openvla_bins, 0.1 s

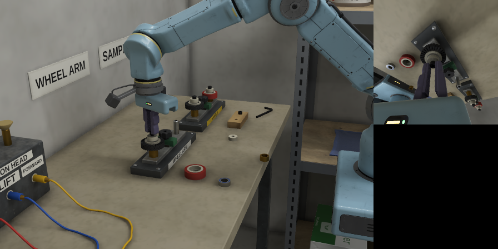R -87 6 1049, 2 93 36, -72 -24 65, 10. Camera 1337, -3 -93 -36

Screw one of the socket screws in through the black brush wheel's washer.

128 128 128 128 148 135 2
